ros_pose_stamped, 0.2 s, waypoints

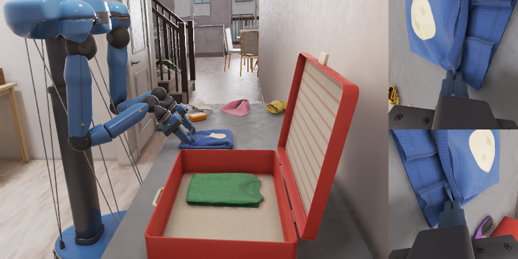R 438 -75 37, 67 0 -74, 74 0 67, 3. L 438 83 38, 67 0 -74, -74 1 -67, 4. Base. Camera 654 -1492 574, -12 94 -32, 99 11 -4
right_pose: {position: {x: 0.4377, y: -0.0752, z: 0.0366}, orientation: {x: 0.661, y: 0.658, z: 0.255, w: 0.255}}
right_gripper: {position: 0.0027}
left_pose: {position: {x: 0.4380, y: 0.0834, z: 0.0375}, orientation: {x: -0.658, y: 0.663, z: -0.253, w: 0.253}}
left_gripper: {position: 0.0036}
base: {forward: 0.0000, left: 0.0000, turn_left: 0.000}

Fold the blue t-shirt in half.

right_pose: {position: {x: 0.4347, y: -0.0746, z: 0.0374}, orientation: {x: 0.661, y: 0.658, z: 0.255, w: 0.255}}
right_gripper: {position: 0.0338}
left_pose: {position: {x: 0.4345, y: 0.0831, z: 0.0373}, orientation: {x: -0.658, y: 0.663, z: -0.253, w: 0.253}}
left_gripper: {position: 0.0336}
